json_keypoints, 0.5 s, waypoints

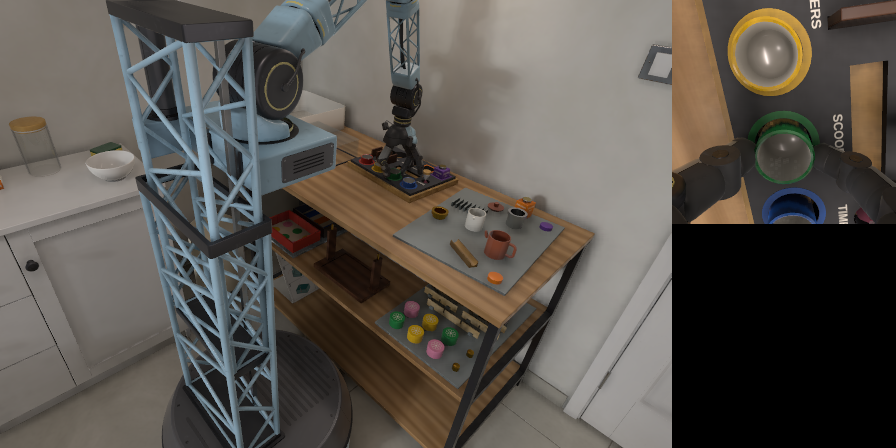R 700 112 838, 0 1 -100, 96 -28 0, 40, tips 0 -33 176, 30 95 176, 0 30 178, -30 94 177. Base. Camera -413 -721 1499, 59 59 -55, 73 -68 5
{"arm": {"points": [699.8, 110.4, 958.5, 671.6, 120.2, 838.5, 729.1, 103.6, 838.5], "thumb": [0.0, -32.7, 175.7], "index": [30.3, 94.9, 175.9], "middle": [0.0, 30.5, 177.7], "ring": [-30.3, 94.4, 176.6]}, "base": [0.0, 0.0, 0.000]}

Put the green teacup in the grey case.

{"arm": {"points": [698.6, 111.6, 955.5, 667.8, 121.2, 835.3, 730.9, 103.0, 835.7], "thumb": [0.0, -35.8, 175.6], "middle": [0.0, 34.4, 177.8], "ring": [-30.3, 94.2, 176.7]}}
